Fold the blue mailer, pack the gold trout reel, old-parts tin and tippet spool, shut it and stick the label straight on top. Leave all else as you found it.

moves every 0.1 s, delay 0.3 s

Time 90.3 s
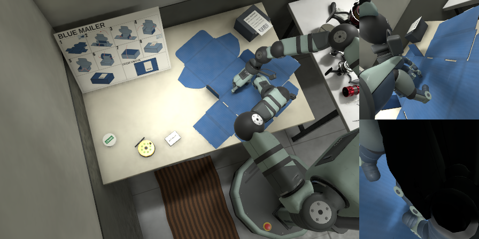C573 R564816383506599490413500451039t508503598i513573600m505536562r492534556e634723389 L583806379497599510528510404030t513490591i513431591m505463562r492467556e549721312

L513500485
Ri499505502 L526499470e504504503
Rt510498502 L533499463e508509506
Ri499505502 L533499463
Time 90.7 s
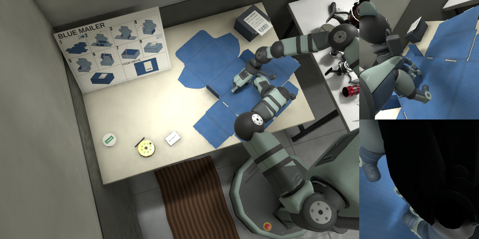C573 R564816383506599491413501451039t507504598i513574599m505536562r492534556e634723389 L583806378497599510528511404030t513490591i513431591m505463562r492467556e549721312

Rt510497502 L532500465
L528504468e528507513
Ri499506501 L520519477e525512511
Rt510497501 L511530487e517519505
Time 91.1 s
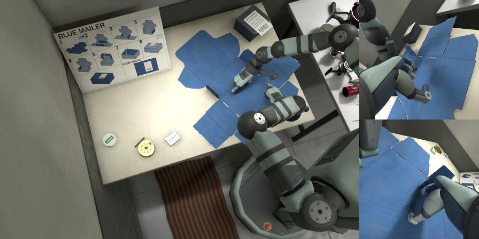C573 R564816383506599490413500451039t508504598i513574599m505536562r492534556e634723390 L596806364497599510528511404030t513490591i513431591m505463562r492467556e553724315

Ri499507501 L504523494
hold
hold
Ri499507501 L499500500
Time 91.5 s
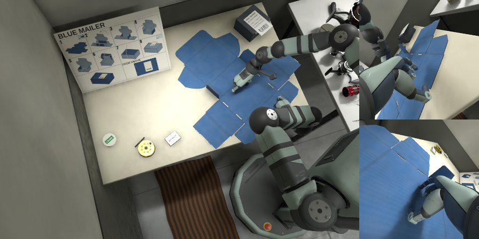C573 R564816383506599490413500451039t509504598i513575599m505536562r492534556e634723389 L605812354497599510528511404030t513490591i513431591m505463562r492467556e562729319

L499500501
Rt510496501i500508501 L499500506500497500500
L499500511500495500500
Rt508496502i499508501 L500501508
hold
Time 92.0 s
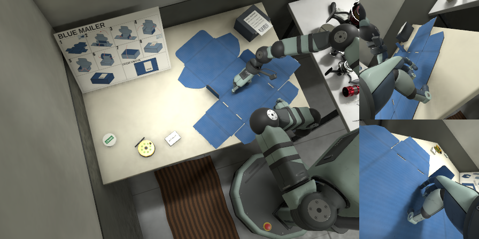C573 R564816383506599490413500451039t509504598i513575599m505536562r492534556e634723389 L606814354497599510528511404030t513490591i513431591m505463562r492467556e563730319

Rt508495502i499509501
hold
Rt509495501
hold
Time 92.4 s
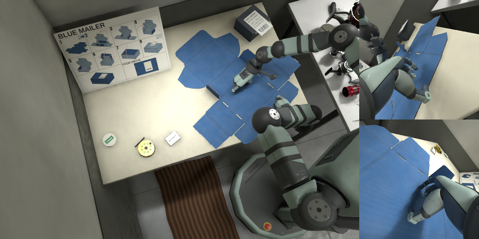C573 R564816383506599490413500451039t509504598i513575599m505536562r492534556e634723389 L606814357496599510532511406030t513490591i513431591m505463562r492467556e565731319

Ri499510501 L499504500
Rt508495502 L499512500
L499514500
Ri500511501 L499508500
Rt507495501i500511500 L499503500
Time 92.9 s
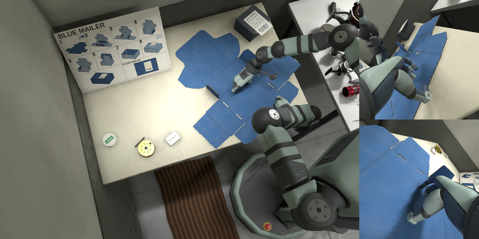C573 R564816383506599490413500451039t510504598i512575599m505536562r492534556e634723389 L606816357496599510532511406030t513490591i513431591m505463562r492467556e565731319

L499503500
R508521495
Rt507494501i500511500 L499502500
hold
Lt501501500
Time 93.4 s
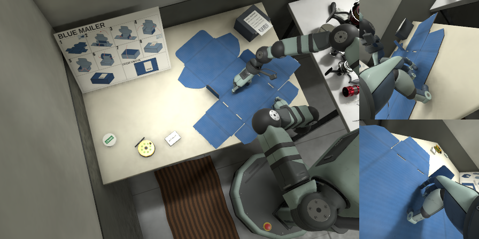C573 R564816383506599490413500452039t510504598i513576599m505536562r492534556e634723389 L606818357496599510532510406030t512490591i513431591m505463562r492467556e565733319

Ri500512500
hold
Rt507493501
Rt506493501
hold
L497501501
Ri499513500 L494501504e493503497
L492501507t501501500e490504496
L492502507e490504496
L492502506e492503496
Rt506493500
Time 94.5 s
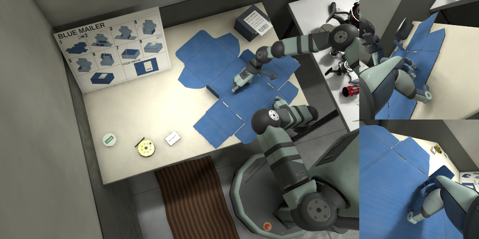C573 R564816383506599490413500452039t510504598i513576599m505536562r492534556e634723389 L605818357496599510532510406031t513490591i513431591m505463562r492467556e564733319

R507521495i501513499 Lt498497500
hold
Lt497495499
Ri501511500 L492503506t497495499
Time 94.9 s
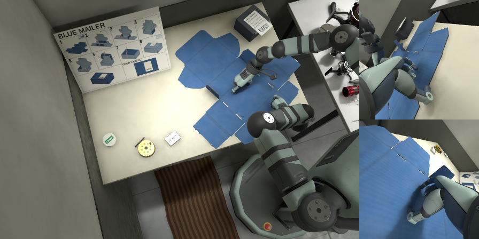C573 R565816383506599490412500452041t511503598i512576599m505536562r492534556e634723389 L604818359497600509532510406034t515494591i513431591m505463562r492467556e561734317

Rt505496501 L488503510t496494499
Rt505497501i502509501 L486501512
R506521495t505498501i502507501 L487499511t494493498
Ri503503501 L488496509t493491498
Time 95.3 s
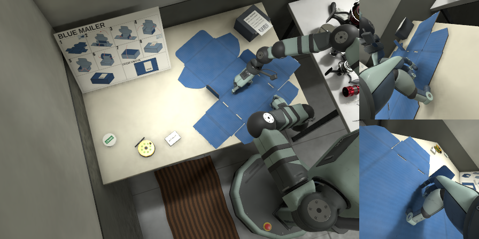C573 R565816382506599490412500452044t512501598i512579599m505536562r492534556e634723389 L604818359497600509531509405034t515493591i513431591m505463562r492467556e561734317

R507521496t505500501i502498501 L488492508t492490497
Ri502495502 L488488509t491489496
Rt505501502i501493502 L487486510t490488495
Ri502490503 L486484510t489489494
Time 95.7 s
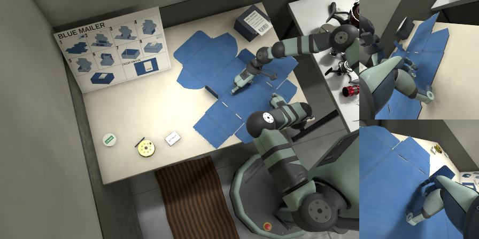C573 R565816382506599490412501452049t512500598i512587599m505536562r492534556e634723389 L602817361497600509531509406035t518495593i513431591m505463562r492467556e560732317

Rt505502501i501488502 L493483506t500502500
Ri501487502 L492481507t504506502
R509521495t503503501i500485502 L490478509
Rt503504501i501483502 L487480513t503503501
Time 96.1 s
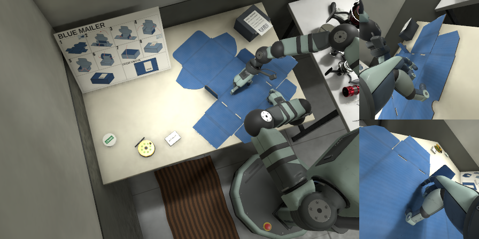C573 R564816383507599490412501452049t513500598i513587599m505536562r492534556e633722389 L598812364496599510532510406024t508484588i513431591m505463562r492467556e558728317

Rt502505501i501481502 L482486517e487491494
Rt501506500i501480501 L478494521
Ri501479500 L476502523t500501500
R508521495t500506500i501479500 L477506524
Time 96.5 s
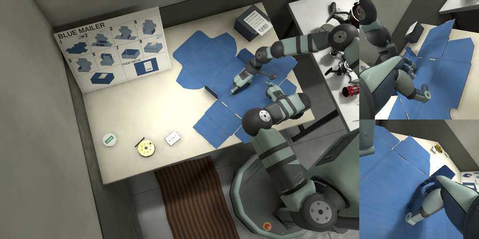C573 R564816382507599491412502452049t512500599i513586598m505536562r492534556e633722389 L594803368496599510532511406029t512489590i513431591m505463562r492467556e554721316

Rt499505500i501482500 L481511521
Rt498505500 L486512513
Rt499505500i500492501 L493506506
Ri500495502
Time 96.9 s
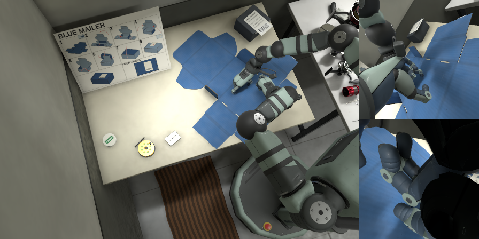C573 R565816383508599490413502451041t512502599i513574598m505536562r492534556e633723389 L585803377496599510532511406030t513490591i513431591m505463562r492467556e550720313

Ri500498502
Rt500507501i500500503
Rt500508501i500502503 L501497499500499499500
Rt499509501i499504503 L501495498
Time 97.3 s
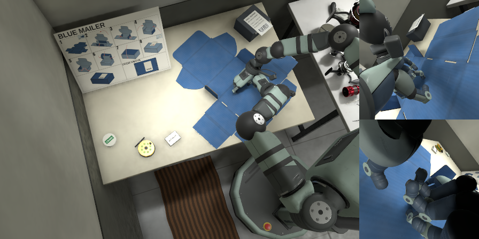C573 R564816382508599490412502452039t511500598i513567598m505536562r492534556e633722389 L582806381496599510532511406030t513490591i513431591m505463562r492467556e550722313

Rt500510501i499506503
Ri499508503 Li499499500
Rt500510501i499509503
Rt500510501i499511503
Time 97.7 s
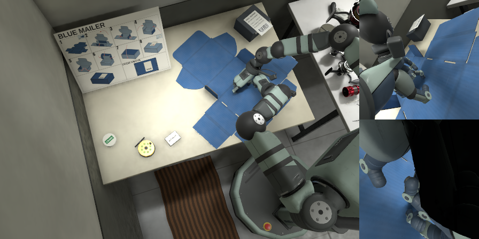C573 R564816382507599490412502452039t511500598i513567598m505536562r492534556e634723389 L583805380497599510532510406030t513490591i513432591m505463562r492467556e550721313

Rt500510500i499512502
Rt500510500i499514502
Ri499515502
Ri499517502 Li499498500
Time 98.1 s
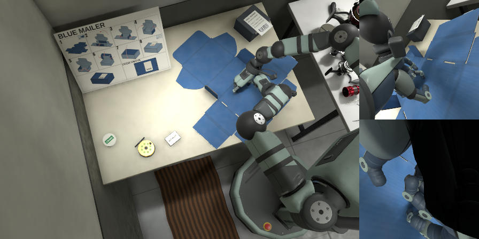C573 R565816382507599490412501452038t510502598i513569599m505536562r492534556e634723389 L583805380497599510532510406030t513490591i513432592m505463562r492467556e550721313

Ri499518501 Li498498500
Rt499504501i499519501
Ri499521500 Li498498499
Rt499502500i499521500 L497499500501499500500
Rt498501501i499522500
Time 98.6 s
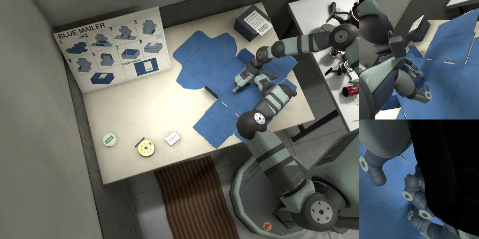C573 R565816382507599489412501452033t510507598i513570599m505536562r492534556e634723390 L583805380497600509532510406030t513490591i513432592m505463562r492467556e550721313

Rt498500500i499523499 Li499497499
Rt498499500 Li498497499
Rt498498500i499524498 L496498500
Rt498497500i500525498 Li498497500
Rt498496500
Ri500524498 Li498496500
Rt498495500i500522498
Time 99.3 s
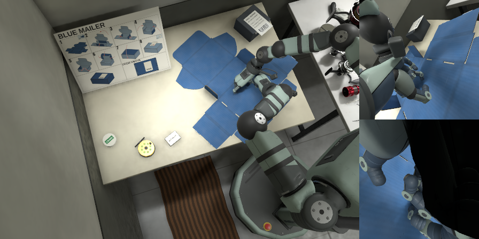C573 R565816383507599489412501452033t510508598i513570599m505536562r492534556e634723389 L583805380496600509532510406030t513490591i513432591m505463562r492467556e550721313

L497497500
Rt498495501i500514499
Rt499496501i500505500 Li499497499
Ri499496502 L501498496
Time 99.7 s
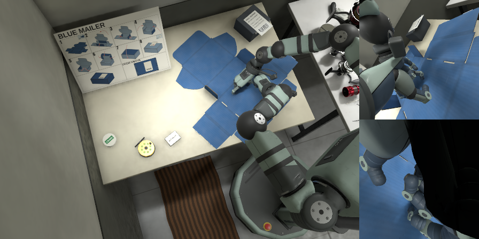C573 R565816382507599489412501452040t510506597i513581598m505536562r492534556e634723389 L583805380497600509532510406030t513490591i513431592m505463562r492467556e550721313

Rt500497501i500492502 L506500487
Ri500489503 L507502477502501500500i499497499
R507519498t499498502i500485504 L505503469504504501500i500501500e485503491
R508520498t499499502i501482504 L499501463506508502500i500503500
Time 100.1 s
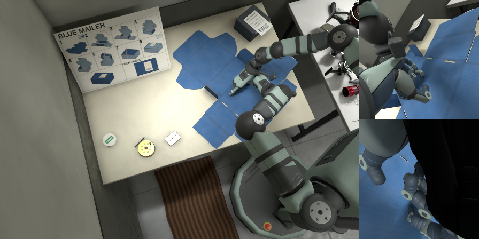C573 R564816382508599490413502451049t510504596i512594597m505536562r492534556e633723389 L583805379497599510533510406031t513490591i513430591m505463562r492467556e550721313

Rt498500502i500479504 L495498458509512502500
Rt498501502i501476503 L494497461509512501500
Ri502474502 L496497471506509501500
Rt499503501i502473502 L497498480504506501500
